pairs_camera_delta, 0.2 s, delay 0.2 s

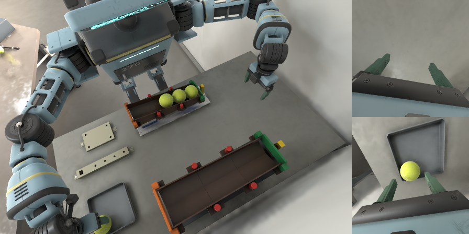R -281 379 613, 9 45 89, 89 -43 13, 74. L 359 -130 810, 7 45 89, 45 78 -43, 104. Base. Camera 794, -7 -46 -89

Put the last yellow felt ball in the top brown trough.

R: position x=+1 y=+1 z=+3 rotation rx=-0.2 ry=+0.0 rz=+0.1 | L: position x=+0 y=+0 z=+0
